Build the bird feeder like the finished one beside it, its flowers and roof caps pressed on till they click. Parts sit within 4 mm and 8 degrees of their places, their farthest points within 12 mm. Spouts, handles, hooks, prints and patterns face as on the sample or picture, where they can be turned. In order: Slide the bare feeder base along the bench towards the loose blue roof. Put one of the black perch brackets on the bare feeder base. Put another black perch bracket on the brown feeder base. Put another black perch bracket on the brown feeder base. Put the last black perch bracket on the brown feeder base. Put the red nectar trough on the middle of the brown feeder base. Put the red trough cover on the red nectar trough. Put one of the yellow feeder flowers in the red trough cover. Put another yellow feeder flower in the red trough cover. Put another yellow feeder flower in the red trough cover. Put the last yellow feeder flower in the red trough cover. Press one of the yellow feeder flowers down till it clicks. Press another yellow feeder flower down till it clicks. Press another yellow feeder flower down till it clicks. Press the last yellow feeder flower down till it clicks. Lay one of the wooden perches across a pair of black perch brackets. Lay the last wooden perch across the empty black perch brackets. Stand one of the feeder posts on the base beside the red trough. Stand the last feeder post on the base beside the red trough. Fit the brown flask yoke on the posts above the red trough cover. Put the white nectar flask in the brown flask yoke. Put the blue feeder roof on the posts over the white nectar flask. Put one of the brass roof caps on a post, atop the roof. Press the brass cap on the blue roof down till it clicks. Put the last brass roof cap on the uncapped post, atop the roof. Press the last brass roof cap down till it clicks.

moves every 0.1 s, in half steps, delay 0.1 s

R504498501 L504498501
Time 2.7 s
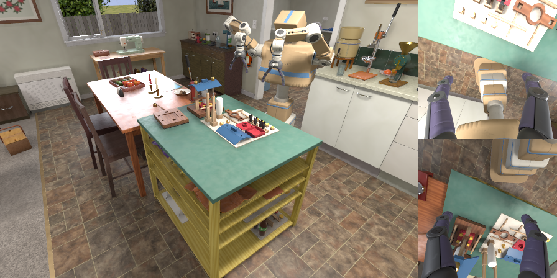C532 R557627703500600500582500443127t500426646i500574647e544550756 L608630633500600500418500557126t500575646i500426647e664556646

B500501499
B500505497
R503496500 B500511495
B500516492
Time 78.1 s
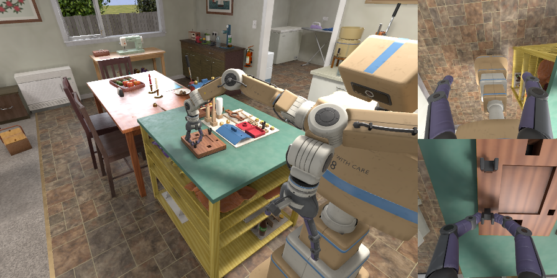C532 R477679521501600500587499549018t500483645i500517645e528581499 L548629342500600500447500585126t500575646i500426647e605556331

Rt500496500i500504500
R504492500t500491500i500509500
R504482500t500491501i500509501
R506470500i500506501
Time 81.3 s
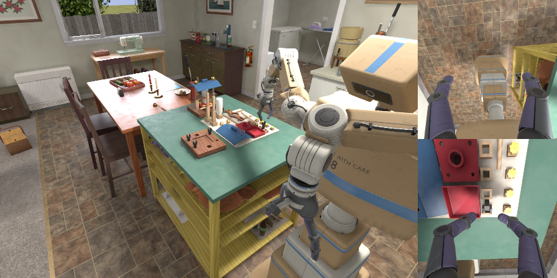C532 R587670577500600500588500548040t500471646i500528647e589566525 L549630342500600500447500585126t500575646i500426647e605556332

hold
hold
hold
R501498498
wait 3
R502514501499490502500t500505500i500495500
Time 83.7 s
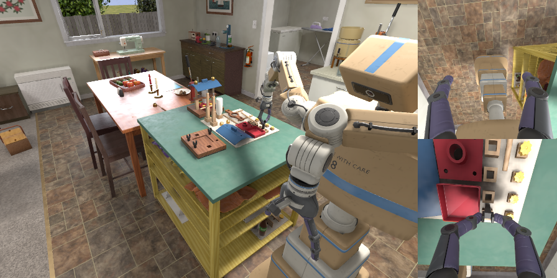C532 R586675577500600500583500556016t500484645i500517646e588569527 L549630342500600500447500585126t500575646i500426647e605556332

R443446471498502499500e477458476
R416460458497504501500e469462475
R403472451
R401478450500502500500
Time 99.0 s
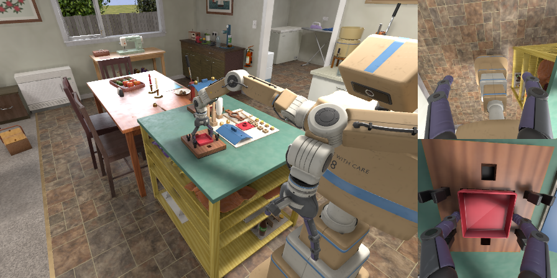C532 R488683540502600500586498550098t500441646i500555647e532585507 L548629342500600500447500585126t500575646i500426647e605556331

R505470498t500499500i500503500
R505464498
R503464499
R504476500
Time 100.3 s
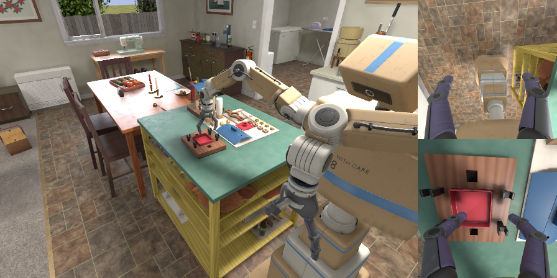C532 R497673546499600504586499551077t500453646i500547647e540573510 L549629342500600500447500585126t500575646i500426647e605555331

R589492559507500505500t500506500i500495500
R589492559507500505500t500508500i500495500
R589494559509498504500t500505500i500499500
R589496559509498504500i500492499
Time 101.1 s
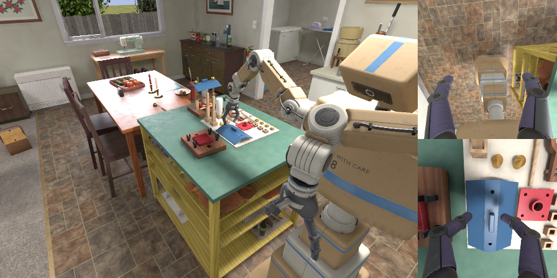C532 R533671571492599514585500553053t500464646i500533647e560566519 L549630342500600500447500585126t500575646i500426647e605556331

R587510558509500506500
R585514557509498504500
R573520548507498503500
R558524538506500502500
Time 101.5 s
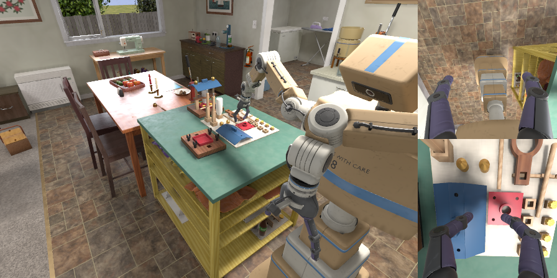C532 R550674584488597519585500553052t500465646i500533647e569570525 L549630342500600500447500585126t500575646i500426647e605556331

R534522522504500501500
R518518509504500501500
R508512501
R504506500
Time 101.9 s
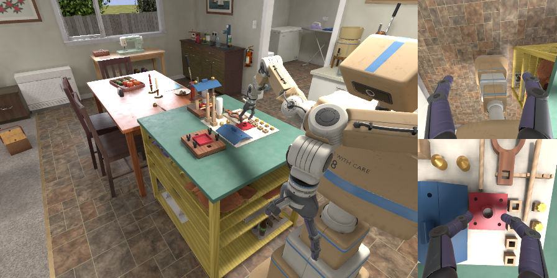C532 R558679590486597522584500554052t500465646i500533647e574576528 L549630342500600500447500585126t500575646i500426647e605556331

hold
hold
hold
R500510500t500505500i500495500
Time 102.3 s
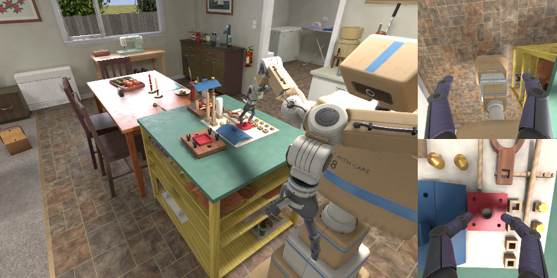C532 R559681590486597522585500553052t500465646i500533647e574577529 L549630342500600500447500585126t500575646i500426647e605556331

R500524500
R502526501t500505500i500495500
R503520499t500505500i500495500
R503510499t500505500i500495500
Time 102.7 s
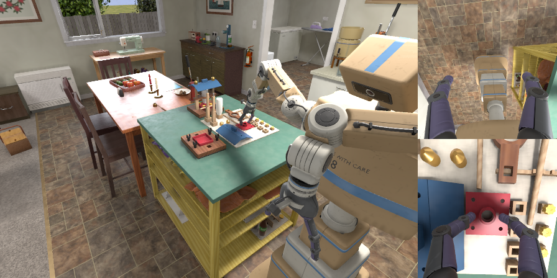C532 R558685590486597522585500553042t500470646i500529647e574580530 L549630342500600500447500585126t500575646i500426647e605556331

R503504499t500505500i500495500e507510505
R503500499t500505500i500495500e509506504
Rt500505500i500495500
Rt500501500i500499500
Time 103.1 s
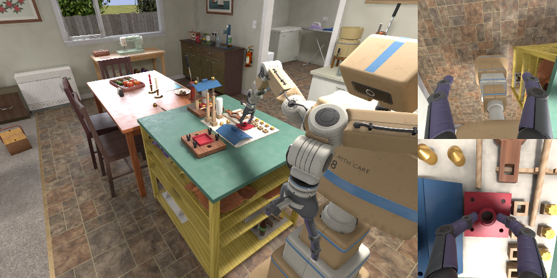C532 R558687590486597522585500553032t500476646i500524647e575581530 L549630342500600500447500585126t500575646i500426647e605556331

R503498499t500505498i500492497
Rt500510496i500484494
Rt500513496i500480493
R503496499
R503484499t500508497i500487496
R501470498t500505499i500492498
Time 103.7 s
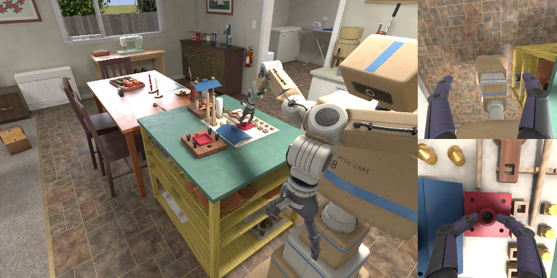C532 R558687590486597522585500553029t500477646i500522646e575581530 L549630342500600500447500585126t500575646i500426647e605556331

R491454490
R477442478
R455442463t500506498
R434450450t500508497i500490497
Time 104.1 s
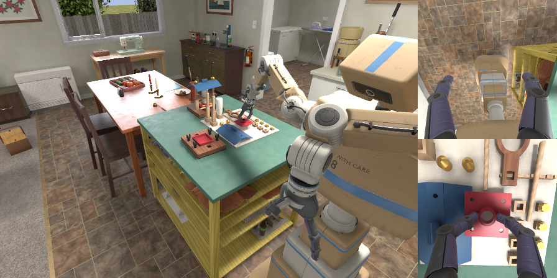C532 R555677588486596523585500553030t500476646i500522646e573574527 L549630342500600500447500585126t500575646i500426647e605556331

R422460441499502502500t500509497i500488496
R420466441t500510497i500486496
R419470438t500511497i500484495
R419474438498502499500t500512496i500482494
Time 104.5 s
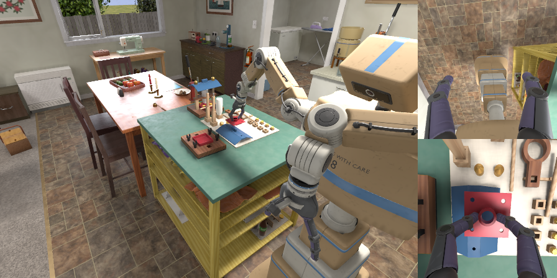C532 R538669575486596523585500552029t500477646i500522646e566564520 L548630342500600500447500585126t500575646i500426647e605556331

R417476437t500513496i500481494
R417480437t500511497i500484495
R415482436t500506498i500490497
R417486437499502502500t500505499i500492498
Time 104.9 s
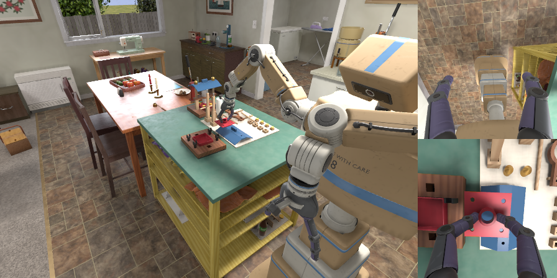C532 R520665562487597523586499551029t500477646i500522646e558559513 L548630342500600500447500585126t500575646i500426647e605556331

R417490437
R415496436t500506498
R417504437
R421512439
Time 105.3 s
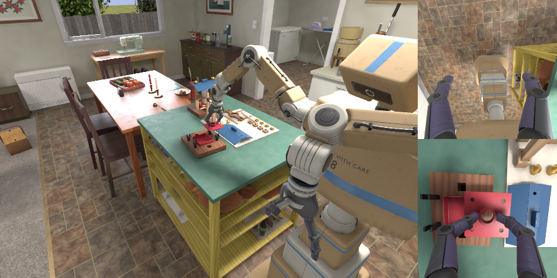C532 R501665549487597523586500551030t500476646i500523646e549559508 L549630342500600500447500585126t500575646i500426647e605556331

R437524452499502502500
R454534465
R476532480i500491497
R493524491
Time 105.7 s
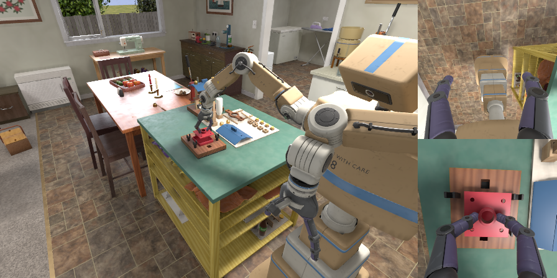C532 R489671540487597523587500550030t500477646i500523646e540566504 L548630342500600500447500585126t500575646i500426647e605556331

R501512496
R504504500i500492498
hold
hold
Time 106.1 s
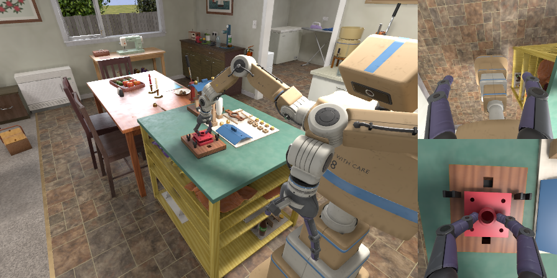C532 R488674540487597522587500550030t500476646i500523646e538569505 L549629342500600500447500585126t500575646i500426647e605555331

R503496499
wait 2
R503498499503500499500
R503502497
R503506497
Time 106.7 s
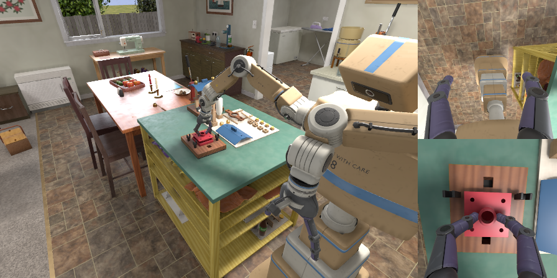C532 R488674540487596523587500550030t500477646i500523647e538569504 L549629342500600500447500585126t500575646i500426647e605556331

R504508500501500498500
R504506501
R504506500
R503506499
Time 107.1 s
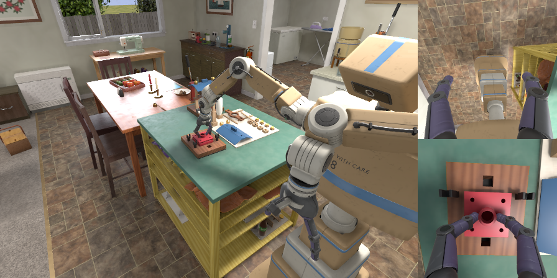C532 R488677540488596524587498550030t500477646i500523647e537571504 L548630342500600500447500585126t500575646i500426647e605556331

R503508499
R503506499
R504496500t500506498i500488496
Rt500507498i500487496
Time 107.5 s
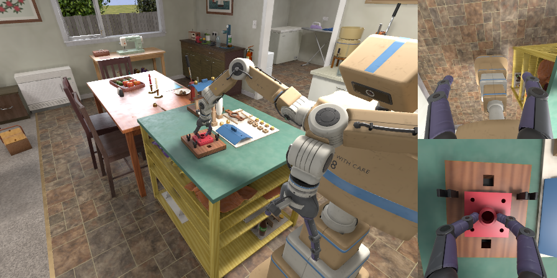C532 R488678539488596524587499550030t500477645i500523647e536572504 L549629342500600500447500585126t500575646i500426647e605556331

hold
hold
hold
hold
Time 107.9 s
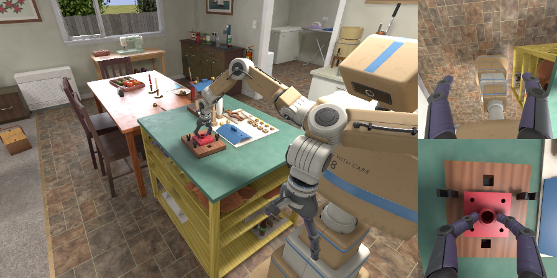C532 R488678539488596524587498550030t500477645i500523646e536572504 L548630342500600500447500585126t500575646i500426647e605556331

Rt500505499i500492498
R503498499t500501500i500498500
Rt500499500i500501500
R504496500t500497500i500503500
Rt500496500i500504500
R504492500
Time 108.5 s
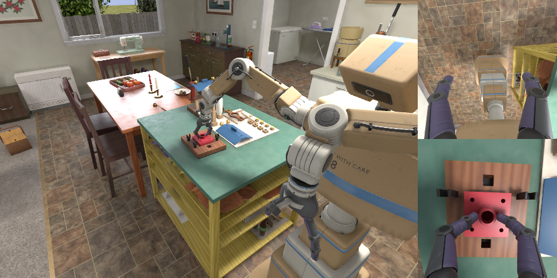C532 R488678539488596524587498550034t500475646i500525647e536572504 L548630342500600500447500585126t500575646i500426647e605556331

R503484499
R506474500t500499500
R519462507t500499500i500501500
R536458518
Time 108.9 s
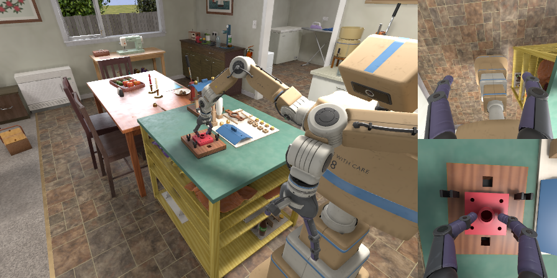C532 R489675540488596524587498550039t500472646i500527647e537570504 L548630342500600500447500585126t500575646i500426647e605556331

R563466536500498500500
R586482549
R596490557
R599494559500500500500
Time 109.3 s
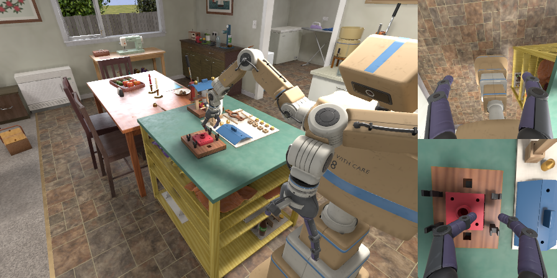C532 R503669548488596524586499551040t500472646i500528647e546562507 L549629342500600500447500585126t500575646i500426647e605556331

R596496555
R596498555500498500500
R598498558
R598500558
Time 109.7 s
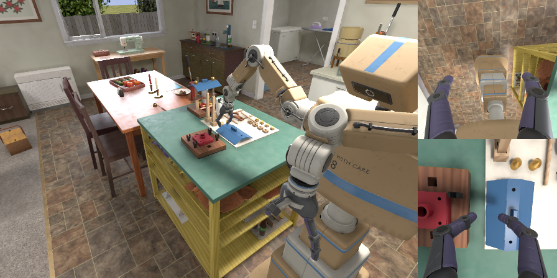C532 R523669560487596523586499552040t500472646i500528647e556559512 L549630342500600500447500585126t500575646i500426647e605556331

R598500558500500500500
R600502557
R598502556
R598504558500498500500
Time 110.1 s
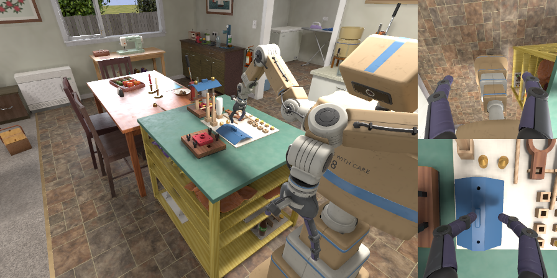C532 R543670573487596523585500552040t500472646i500528647e565560517 L549630342500600500447500585126t500575646i500426647e605556331

R596504557
R598506556
R598508556
R596510557e570542530
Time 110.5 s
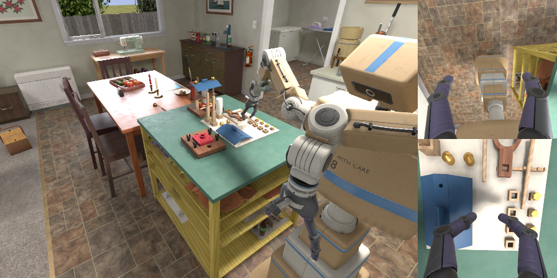C532 R563672585486597522585500553040t500472646i500528647e575566524 L549630342500600500447500585126t500575646i500426647e605556331

R596512557e586548527
R596516555500498500500e585558525
R583522546e568562518
R563524536e552562514
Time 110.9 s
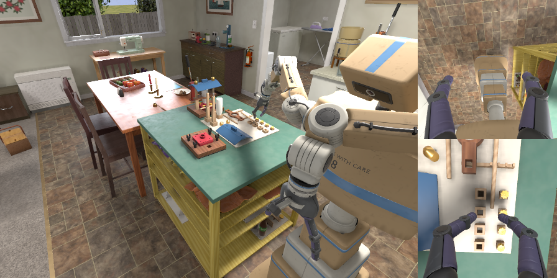C532 R582675597485597522584501554040t500472646i500528647e591576529 L549629342500600500447500585126t500575646i500426647e605556331

R541524522e533552509
R520520510e513534505
R507514503e505522504
R503504499e503512503
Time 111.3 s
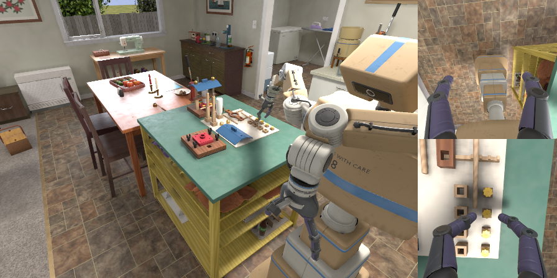C532 R589681601486597522584501554040t500472646i500528647e600586531 L549629342500600500447500585126t500575646i500426647e605556331

hold
R501498498
hold
hold
hold
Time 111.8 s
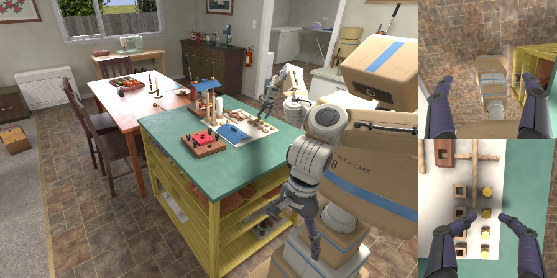C532 R589682601486597522584500554040t500472646i500528647e600587531 L549630342500600500447500585126t500575646i500426647e605556331

hold
hold
R501496498
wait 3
R501510496t500504501i500495500
R500524496
R501526496t500504500i500495500
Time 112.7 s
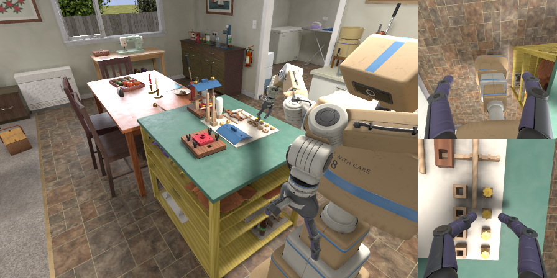C532 R589682601486597522584500554039t500473646i500527647e600587532 L549630342500600500447500585126t500575646i500426647e605556331

R503518499t500506500i500495500
R503510499t500506500i500495500
R503504499t500505500i500495500
Rt500506500i500495500
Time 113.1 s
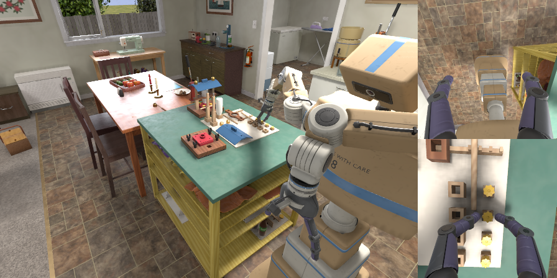C532 R589687601486597522584500554025t500480646i500521647e600591532 L549630342500600500447500585126t500575646i500426647e605556331

Rt500506500i500495500
Rt500501500i500498500
Rt500503498i500494497
Rt500506497i500489496
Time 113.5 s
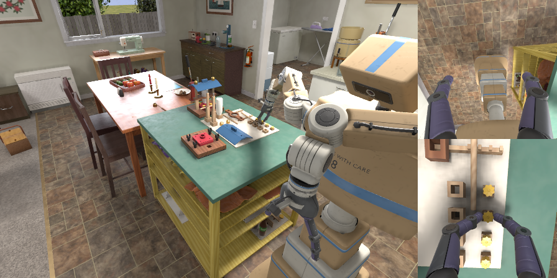C532 R589688601486597522584500554019t500483647i500518647e600591532 L549630342500600500447500585126t500575646i500426647e605556331

Rt500509496i500486494
Ri500487495
R503484497t500509497
R498470495
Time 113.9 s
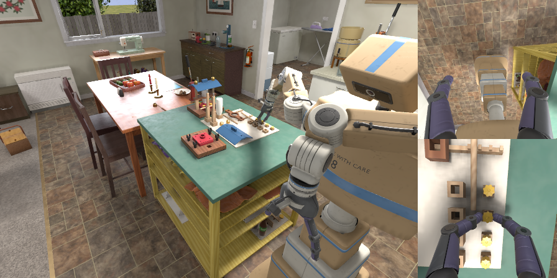C532 R589687601486597522584500554016t500484646i500516646e600592532 L549630342500600500447500585126t500575646i500426647e605556331

R472460483500494500500
R445458470500488500500
R421462456500484500500e476448490
R407466448499482502500e471452491
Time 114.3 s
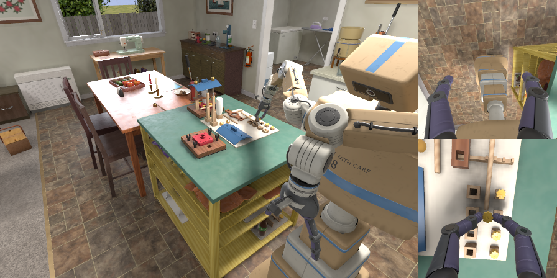C532 R581680597485596522581499558016t500484646i500516646e599583531 L549630342500600500447500585126t500575646i500426647e605556331

R401470446497480501500e463458490
R400474448498480499500e457464489
R401478446500480500500
R403476447499480502500
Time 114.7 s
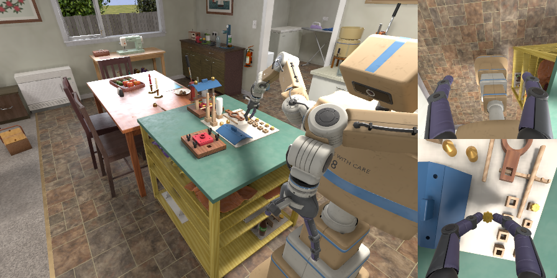C532 R560675585483597519572499569016t500484646i500516646e591573528 L549630342500600500447500585126t500575646i500426647e605556331

R401478446499480502500
R403480447499482502500
R400480448499482502500
R400482448499480502500
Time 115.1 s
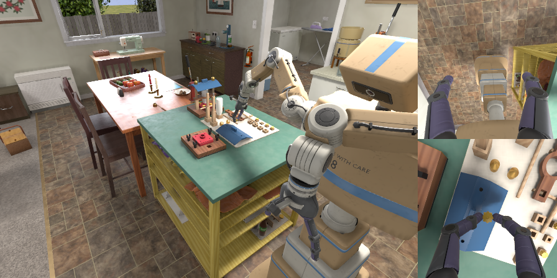C532 R538671574480597517562499578016t500484646i500516646e582567526 L549630342500600500447500585126t500575646i500426647e605556331

R401484446499480502500
R399484445499480502500e447508492
R401486446499480502500e447512492
R401488446499480502500e442516490
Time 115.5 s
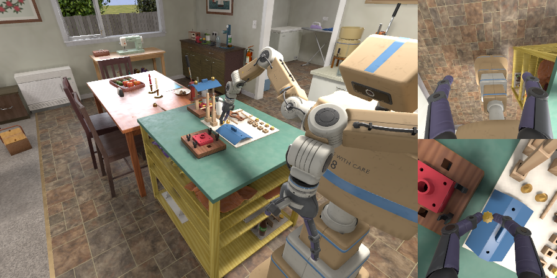C532 R517668563478597513550500587016t500484646i500516646e571566523 L548630342500600500447500585126t500575646i500426647e605556331

R399492445500480500500e434522487
R401496446500480500500
R400500448499480502500
R402506448499482502500
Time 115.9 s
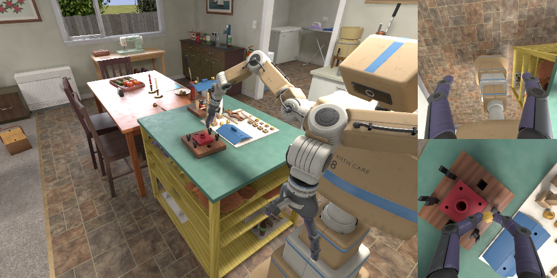C532 R495667551476597510537500593016t500484646i500516646e558570520 L548630342500600500447500585126t500575646i500426647e605556331

R421518456499484502500
R440528466501486503500
R465528480501490503500
R487524490
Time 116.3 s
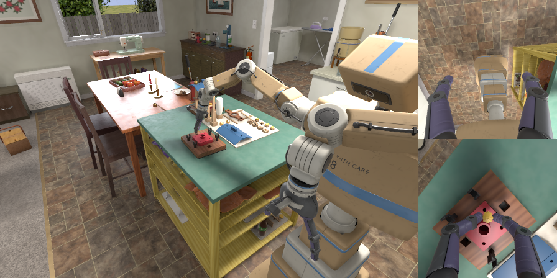C532 R479672543475597507526500596016t500484646i500516646e545578516 L548630342500600500447500585126t500575646i500426647e605556331

R500512496
R503504497
hold
hold
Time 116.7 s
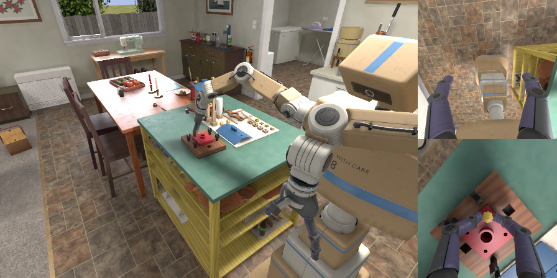C532 R478676543475597507525500597016t500484646i500516646e543581516 L549629342500600500447500585126t500575646i500426647e605556331

R504496500
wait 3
R507496498
hold
R507494498
hold
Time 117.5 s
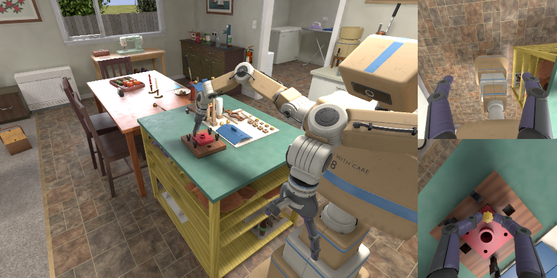C532 R478676542475597507525500597016t500484646i500516646e543581516 L548630342500600500447500585126t500575646i500426647e605556331

hold
R504496500
R504498500
R503500499500498500500
R503504499
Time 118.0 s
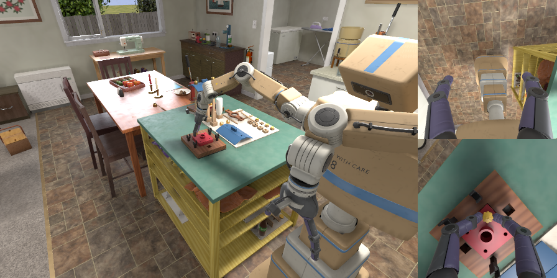C532 R478676543475597507525500597016t500484646i500516646e543581516 L548629342500600500447500585126t500575646i500426647e605556331

R504506500
R505508498
R505508498
hold
